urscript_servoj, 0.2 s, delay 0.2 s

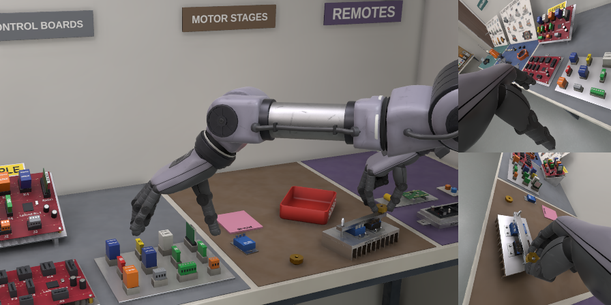R joints -32 27 99 26 -29 -3, 279 -412 937, 0 -1 -100, 99 11 -1, 18, tips 15 30 124, 22 62 126, 5 63 125, -12 42 56, -28 40 51. L joints 30 -17 54 157 49 -167, 622 -17 1035, 0 0 -100, -100 0 0, 96, tips 15 12 123, 26 -105 124, 5 -106 125, -16 -106 122, -40 -102 103. Torso joints 739. Base. Camera 386 926 1483, 16 -94 -32, -99 -17 2
servoj([-0.5597, 0.4746, 1.7217, 0.4586, -0.5059, -0.0495]) # right
rq_move(208) # right
set_thumb([0.015, 0.030, 0.124]) # right
set_index([0.022, 0.062, 0.126]) # right
set_middle([0.005, 0.063, 0.125]) # right
set_ring([-0.012, 0.042, 0.056]) # right
set_little([-0.028, 0.040, 0.051]) # right
servoj([0.5216, -0.3038, 0.9505, 2.7396, 0.8620, -2.9102]) # left
rq_move(0) # left
set_thumb([0.015, 0.012, 0.123]) # left
set_index([0.026, -0.105, 0.124]) # left
set_middle([0.005, -0.106, 0.125]) # left
set_ring([-0.016, -0.106, 0.122]) # left
set_little([-0.040, -0.102, 0.103]) # left
set_torso([0.739])
set_base([0.000, 0.000, 0.0000])

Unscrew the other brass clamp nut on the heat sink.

servoj([-0.4295, 0.6830, 1.6232, 1.3113, -0.8263, -1.1955]) # right
rq_move(248) # right
set_thumb([0.017, 0.048, 0.118]) # right
set_index([0.021, 0.052, 0.122]) # right
set_middle([0.005, 0.055, 0.122]) # right
set_ring([-0.012, 0.043, 0.056]) # right
servoj([0.5203, -0.3036, 0.9531, 2.7400, 0.8636, -2.9115]) # left
set_base([0.000, 0.000, -0.0001])
